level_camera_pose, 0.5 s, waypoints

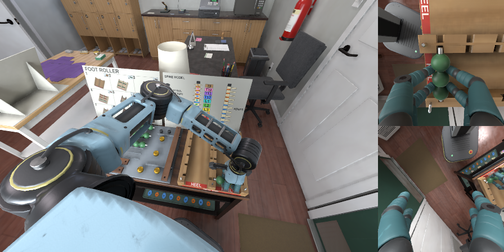R 396 288 -22, 0 100 0, -74 0 67, 112, tips 19 -66 131, 19 66 131, -19 66 131, -19 -66 131. L 157 552 189, -1 100 0, 18 0 98, 18, tips 19 16 131, 19 -18 131, -19 -18 131, -19 18 131. Base. Head 33 49. Camera 602, 0 75 66, 100 0 0
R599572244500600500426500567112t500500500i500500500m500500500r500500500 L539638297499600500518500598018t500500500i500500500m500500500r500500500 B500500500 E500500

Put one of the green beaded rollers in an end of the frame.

R599572244500600500425500567112 L539639297499600501518500598003t500495499i500509497m500509497r500492497
